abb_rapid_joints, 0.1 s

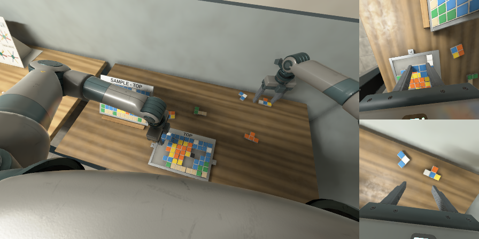R joints 62 43 -78 72 73 -77 24, 671 -380 81, -1 1 -100, 7 -100 -1, 88. L joints 63 36 -104 131 -127 83 1, 369 132 87, 1 0 -100, 99 -15 1, 48. Torso joints 864. Base. Head 9 62. Camera 120 9 770, 47 7 -88, 15 -99 0
T_ROB_R: MoveAbsJ [62.1,43.3,-78.0,72.1,73.4,-76.9,24.4], vmax, fine, tool0;
T_ROB_R: g_MoveTo 87.7;
T_ROB_L: MoveAbsJ [63.4,35.8,-104.2,130.7,-126.9,83.0,1.2], vmax, fine, tool0;
T_ROB_L: g_MoveTo 47.7;
Set_torso [863.5];
Set_base [0.0,0.0,0.0];
Set_head [8.5,61.7];

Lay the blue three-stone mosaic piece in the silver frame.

T_ROB_R: MoveAbsJ [61.5,39.1,-76.1,55.7,74.2,-73.8,24.0], vmax, fine, tool0;
T_ROB_R: g_MoveTo 87.3;
T_ROB_L: MoveAbsJ [57.7,35.2,-107.4,134.8,-134.5,85.3,7.9], vmax, fine, tool0;
T_ROB_L: g_MoveTo 37.8;
Set_base [0.1,0.0,0.0];
